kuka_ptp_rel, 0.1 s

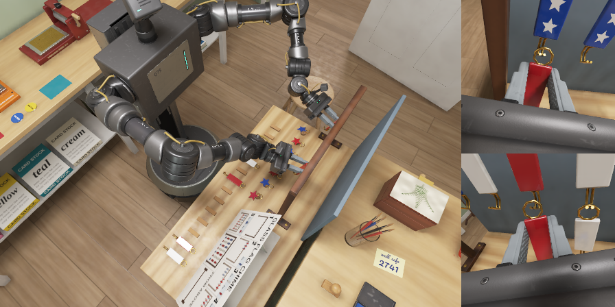R joints 101 8 -124 90 -13 -51 -46, 733 17 206, 90 32 -29, 33 -94 0, 27. L joints 98 43 -122 103 1 -48 -69, 734 260 206, 95 -11 -29, -11 -99 1, 27. Torso joints 674. Base. Camera 767 -461 1143, -28 35 -90, 80 59 -2

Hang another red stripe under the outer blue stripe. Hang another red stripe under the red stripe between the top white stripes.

R: PTP_REL {A1 -1.25, A2 -0.31, A3 -1.20, A4 -1.18, A5 4.88, A6 -1.05, A7 -3.25}
R: GRIP(20.7)
L: PTP_REL {A1 -2.14, A2 -0.34, A3 -0.11, A4 -1.22, A5 6.03, A6 0.07, A7 -4.55}
L: GRIP(20.7)
